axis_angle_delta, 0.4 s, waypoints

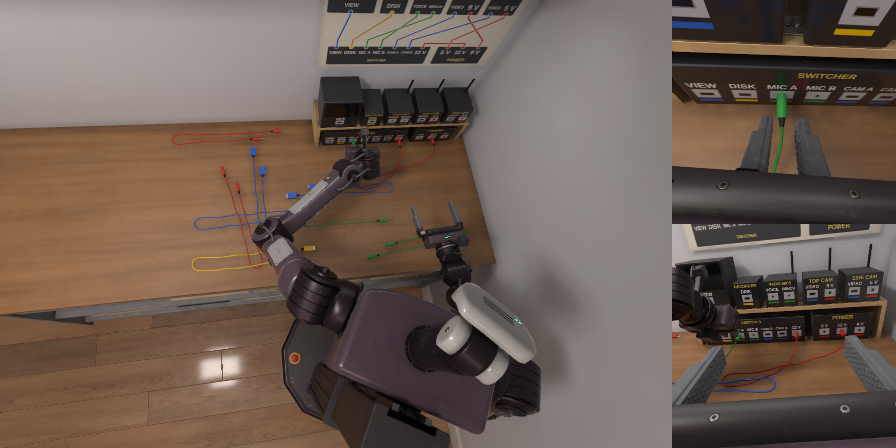R 489 1 190, 83 56 -9, 56 -83 0, 110. L 649 294 74, 64 31 -70, 43 -90 1, 20. Base. Camera -37 233 1149, 34 2 -94, 39 -91 12

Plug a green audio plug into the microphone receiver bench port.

right position: 0.0 0.0 0.0; rotation: -0.80 0.10 -0.60 0.1
left position: -6.4 -5.7 1.4; rotation: 0.02 0.01 -1.00 28.2
base: 0.0 0.0 0.0
